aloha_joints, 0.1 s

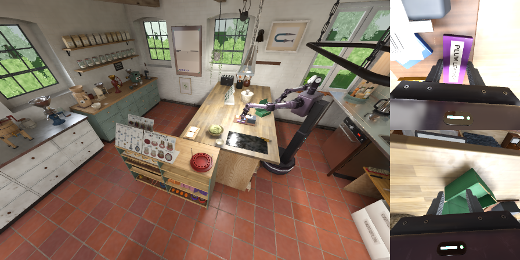R joints 92 53 -104 119 -48 -5 101, 462 -75 115, 23 45 -87, -80 60 10, 46. L joints 81 68 -99 60 -64 2 115, 512 584 31, 15 9 -99, -52 86 0, 49. Torso joints 816. Base. Camera -570 1994 1226, 68 -37 -64, -50 -87 -2
[1.416, 1.188, -1.733, 1.052, -1.114, 0.026, 2.005, 0.45, 1.612, 0.923, -1.816, 2.069, -0.844, -0.089, 1.756, 0.42, 0.816, 0.000, 0.000, 0.000]

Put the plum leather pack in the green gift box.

[1.420, 1.190, -1.731, 1.052, -1.119, 0.026, 2.003, 0.39, 1.612, 0.924, -1.816, 2.070, -0.843, -0.089, 1.756, 0.42, 0.816, 0.000, 0.000, 0.000]
